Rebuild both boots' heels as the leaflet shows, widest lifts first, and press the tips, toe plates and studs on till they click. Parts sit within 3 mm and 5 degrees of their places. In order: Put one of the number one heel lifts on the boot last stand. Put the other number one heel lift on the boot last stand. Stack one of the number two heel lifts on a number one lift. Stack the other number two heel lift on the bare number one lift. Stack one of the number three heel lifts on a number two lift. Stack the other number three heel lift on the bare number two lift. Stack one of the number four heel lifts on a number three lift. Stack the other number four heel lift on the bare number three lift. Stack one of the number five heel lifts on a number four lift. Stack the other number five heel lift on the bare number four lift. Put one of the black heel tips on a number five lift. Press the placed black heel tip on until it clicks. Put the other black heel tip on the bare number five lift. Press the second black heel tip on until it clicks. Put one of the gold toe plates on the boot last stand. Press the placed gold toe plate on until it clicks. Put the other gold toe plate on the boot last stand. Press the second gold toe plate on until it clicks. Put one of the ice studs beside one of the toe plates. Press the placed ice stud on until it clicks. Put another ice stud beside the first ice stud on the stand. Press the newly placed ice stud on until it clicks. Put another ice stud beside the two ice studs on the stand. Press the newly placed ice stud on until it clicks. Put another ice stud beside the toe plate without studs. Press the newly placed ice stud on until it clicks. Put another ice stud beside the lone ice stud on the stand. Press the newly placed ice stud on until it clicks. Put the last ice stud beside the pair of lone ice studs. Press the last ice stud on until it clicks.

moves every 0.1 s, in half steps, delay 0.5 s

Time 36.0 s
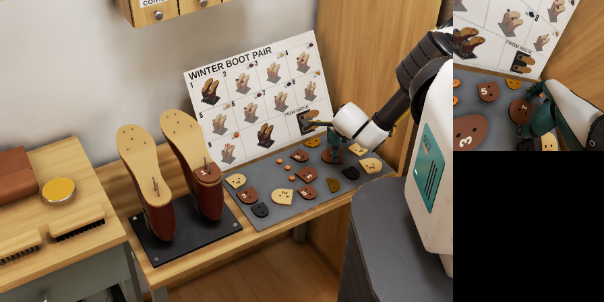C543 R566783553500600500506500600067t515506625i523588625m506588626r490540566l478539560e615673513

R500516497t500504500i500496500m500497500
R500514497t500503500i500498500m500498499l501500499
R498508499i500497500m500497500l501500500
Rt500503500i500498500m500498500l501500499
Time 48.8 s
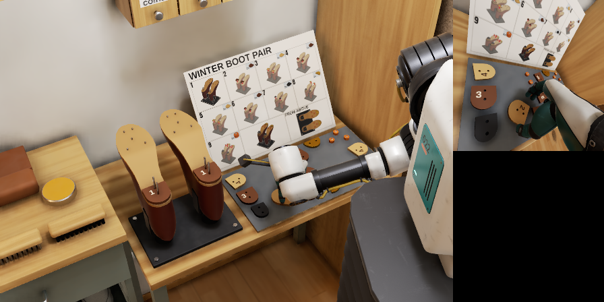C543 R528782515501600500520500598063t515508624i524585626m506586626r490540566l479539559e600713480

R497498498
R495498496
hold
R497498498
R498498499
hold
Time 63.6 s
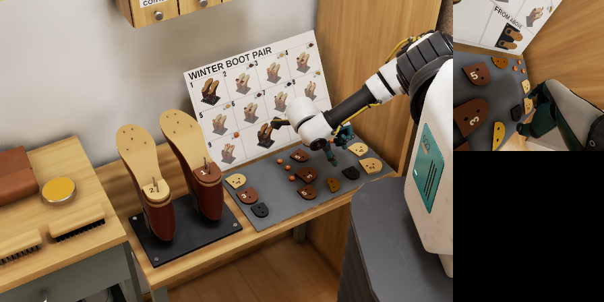C543 R570775540536590475553502585039t515510625i515584625m506544574r490540566l479539559e602681515

R504510498
R500506497
R497500498
hold
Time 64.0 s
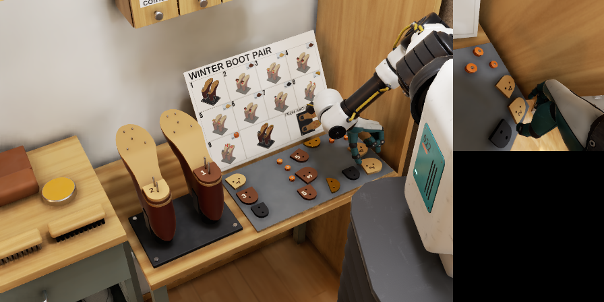C543 R590780544523592467583500556039t515510625i515584625m506544574r490540566l479539559e604672518

hold
hold
hold
hold
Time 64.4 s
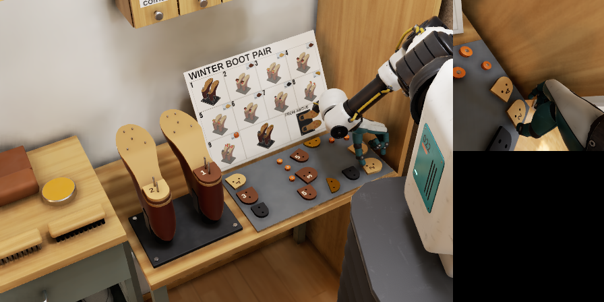C543 R591783544522592466584500554039t515510625i515584625m506544574r490540566l479539559e605676516

R497496498
R496496499
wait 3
R498502496
R498510496
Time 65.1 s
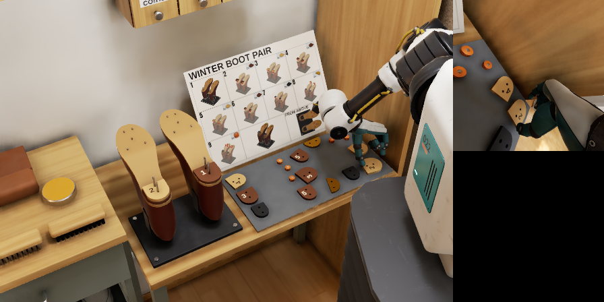C543 R591783544522592466584500554039t515510625i515584625m506544574r490540566l479539559e605676516

R498516499
R498516499i500499500
R500512497t500503500i500495500m500500499r500500498l500500499
R500506497t500499500i500499500m500500501r500499500l500500501
Rt500504500i500496500m500500499r500500499l500500499
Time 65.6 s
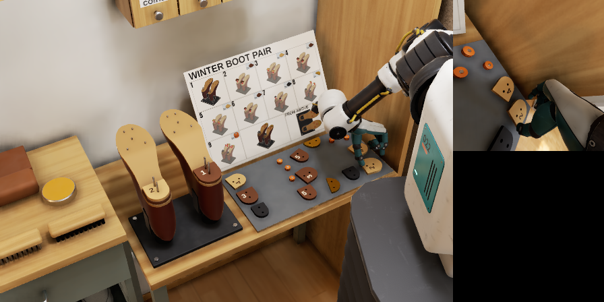C543 R591783544522592466584500554039t515510625i515584625m506544574r490540566l479539559e605677516

Rt500499500i500501500m500500501r500500501l501500501
hold
Rt500504500i500495500
Rt500504500i500495500
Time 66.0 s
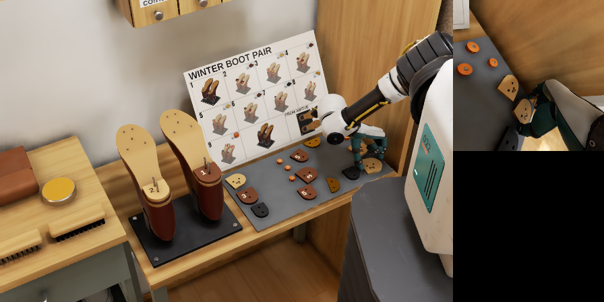C543 R591787544522591466584500554037t515511625i515582625m506544574r490540565l478539559e605684512

Rt500504500i500495500
Rt500502500i501498500m500500499
Rt500504500i501496500m500500497r500500497l500500498
hold
R500498497m500500497r500500497l500500497
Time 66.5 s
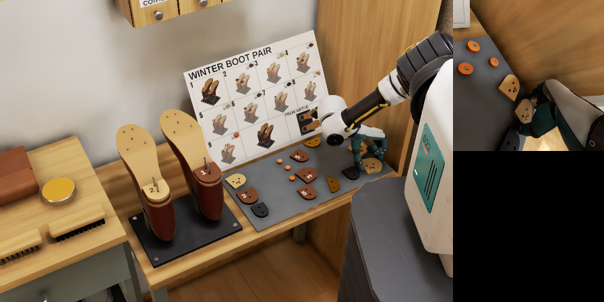C543 R591787544522592466584500554036t515511625i515581625m506544574r490540566l479539560e605684512

R500500497m500500497r500500497
R500498497
R500490497r500501498l500501499
R498482499
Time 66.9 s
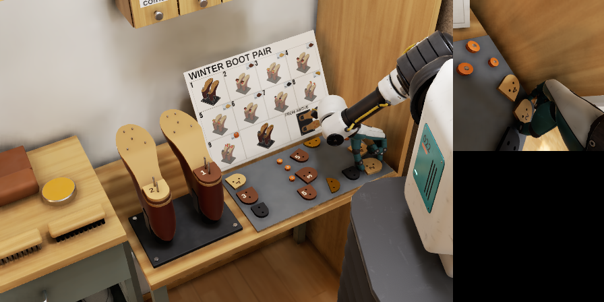C543 R591787544522592466584500554034t515512625i515579626m506544573r490540565l479539559e605684512

R498476499t501505499l500501499
R497476498t500505499i500495499
R498480496t500504499i500496499m500500499
Rt500503500i500496500
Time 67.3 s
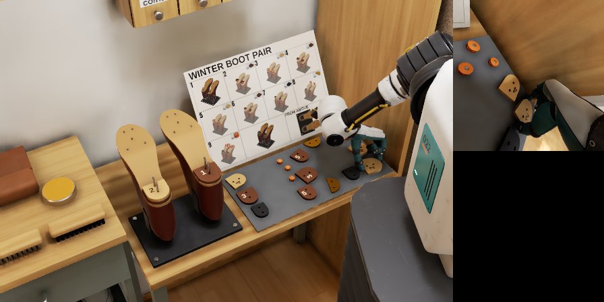C543 R591787544522592466584500554034t515512625i515579626m506544569r490540562l479539556e605684512

Rt500503501i500497501m500500505r500499505l500499504
Rt500503501i500497501
Rt500504500i500496500m500500505
Rt500495500i500507500
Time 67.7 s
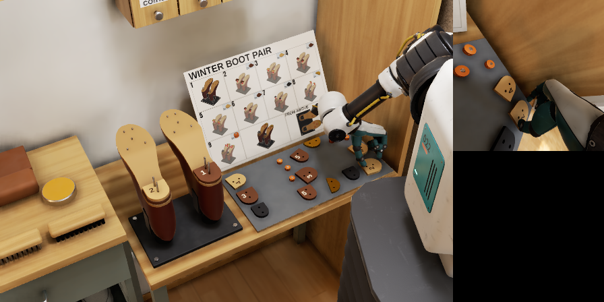C543 R591784544522592466584500554026t515518624i515574625m506544569r490541561l478540555e605679515

R500496497t500488500i500514500
R501496498
hold
hold
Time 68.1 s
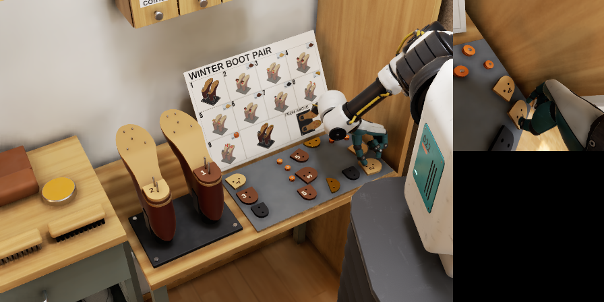C543 R591783544522592466584500554021t515521625i515571626m506543573r490540565l478539559e605678516

hold
hold
R498486499t500497500i500503500
R497478498500496500500
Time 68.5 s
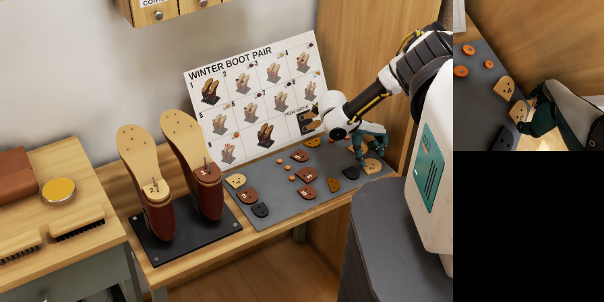C543 R591783544522592466584500554037t515511625i515583626m506543574r490540566l478539559e605678516

R492480497500480500500
R488490496500462500500
R486494492500440500500
R489492488500424500500
R493490487500416500500
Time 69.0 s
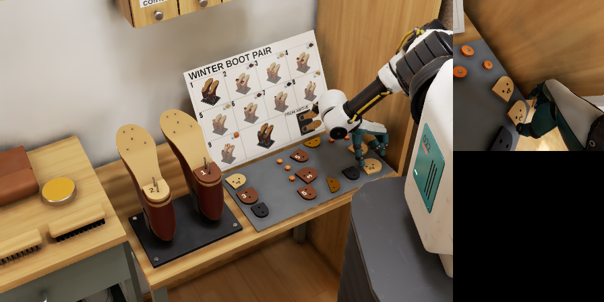C543 R591782544522592466584500555041t515509625i515585626m506543574r490540566l478539559e605677516

R498490486500416500500
R501494486500420500500
R503500487500426500500
R502510491502448501500
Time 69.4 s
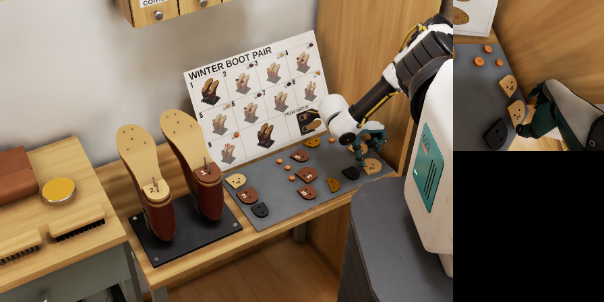C543 R589781544531591474563500578043t515507625i515587626m506543574r490540566l478539559e607674517

R502518494502472501500
R500516497502488501500
hold
R498500499
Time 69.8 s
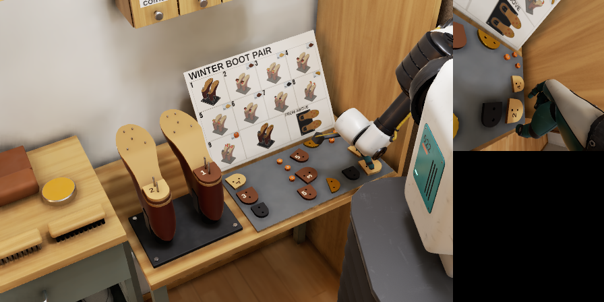C543 R590780542541591495511500599043t515507625i515587626m506543574r490540566l478539559e617672513

hold
hold
hold
hold
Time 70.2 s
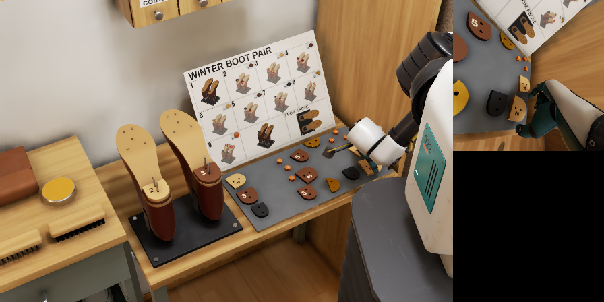C543 R590783542541591504492500600043t515507625i515587626m506543574r490540566l478539559e624676507

R498504499
R497512498
R497516498
R498516499t500503500i500496500
R498512499t500504500i500497500m500500499r500500499
R498506499t500503500m500500501r499500500
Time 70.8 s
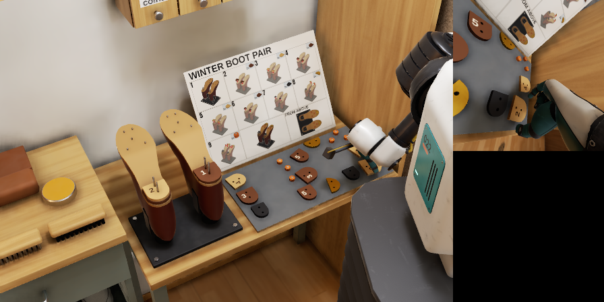C543 R590783542540591504492500600043t515507625i515587626m506543574r490540566l478539559e624676506

R497502498t500503500i500498500m500500499r500500499
Rt500503500i500497500m500500498r500501498l501500498
Rm500500497r500500497
Rt501503500m500500497r500500497l501500497
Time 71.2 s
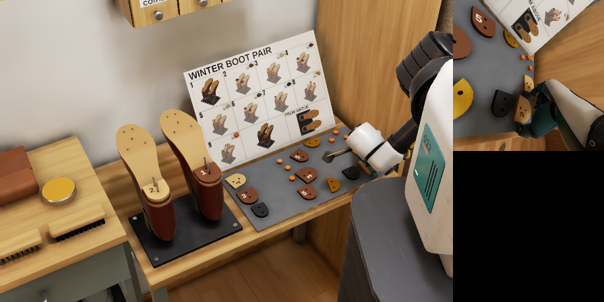C543 R590787542540591504492500600041t515508625i515585626m506543574r490540566l478539559e625681503

R501500498t501504500i500496500m500500497r500501498
R501502498r500501498l500501498
R501500498
R500494497
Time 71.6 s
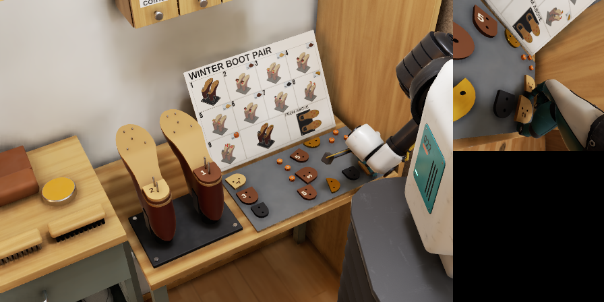C543 R590788542540591504492500600038t514511625i515583626m506543572r490540563l479539558e625683502

R500484497
R498476499t501504500i501496500m500500499
R498476499
R498482499t500504500
R500490497
hold
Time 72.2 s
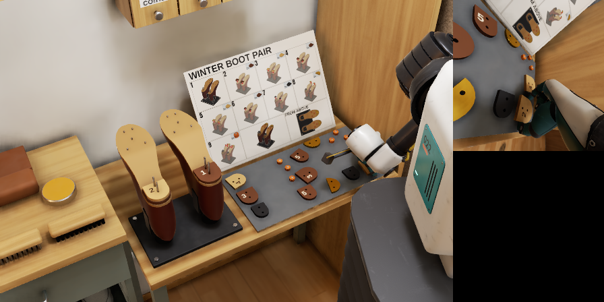C543 R590788542540591504492500600035t514512625i515581626m506544569r490541561l479540555e625682502

hold
R482490493498498499500
R460484489498496499500
R427480480500492500500
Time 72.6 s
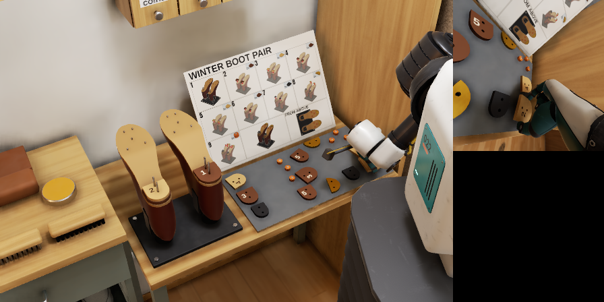C543 R590784542540591504492500600035t515513625i515581626m506544568r490541561l479540555e625678505

R399480473500490500500
R378478470500484500500
R370480470500480500500
R366484475501474498500
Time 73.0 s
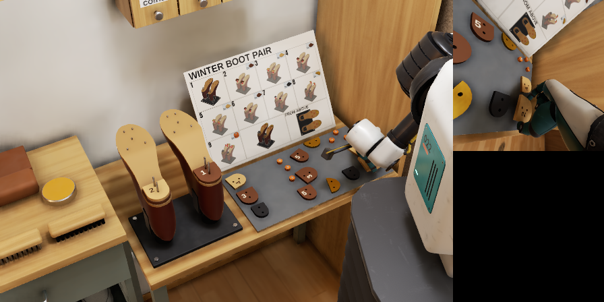C543 R588783541540591503491500600034t515513625i515581626m506544568r490541561l479540555e624677506

R365492480501466498500
R367500481500462500500
R368508479500460503500
R377512478502464501500
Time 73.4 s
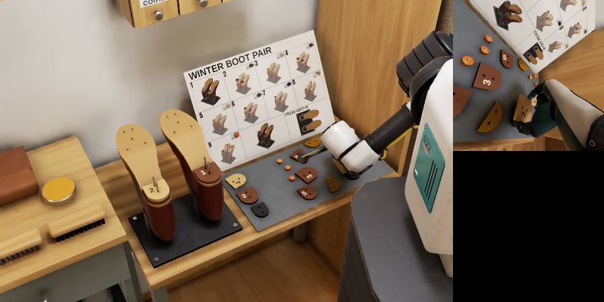C543 R564779536540591508480500598034t515513625i515581626m506544568r490541561l479540555e617688503

R391514480502470501500
R421514483500480500500
R453516488500488500500
R479522494
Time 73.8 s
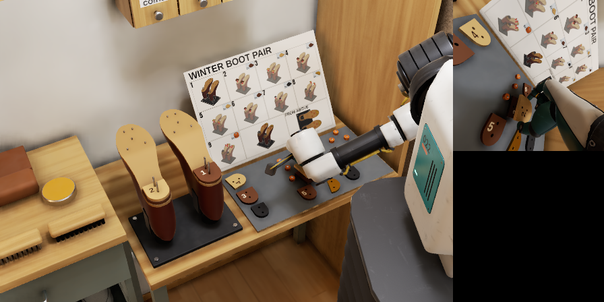C543 R541779533538591516460501592034t515513625i515581626m506544568r490541561l479540555e608700496

R494528498500498503500
R501522498
R501510498
R498502499
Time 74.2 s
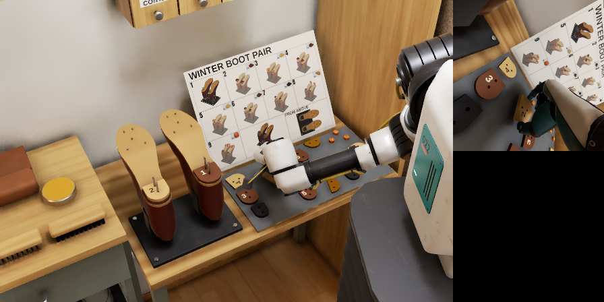C543 R521783529535591523444501583034t515513625i515581626m506544568r490541561l479540555e594712485

hold
hold
hold
hold
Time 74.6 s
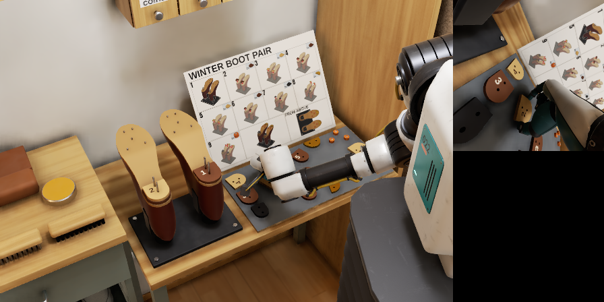C543 R520787529534591523443500582034t515513625i515581626m506544568r490541561l479540555e592714483

hold
R501498498
hold
R501498498
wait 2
Rt500502500i500498500
Rt501500500i500499500
Rt500498500i500502500
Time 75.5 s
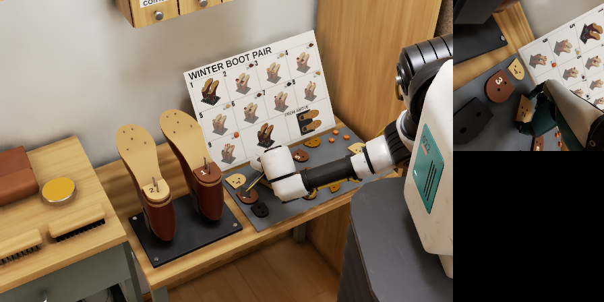C543 R520788529533591523443500582034t515513625i515581626m506544568r490541561l479540555e592714482

Rt500495500i500505500
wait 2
Ri500502500
hold
R498492499
R498484499i500501500m500500506r500499505l500499504
R498472499t500503500i500497500m500500504r500499504l500499503
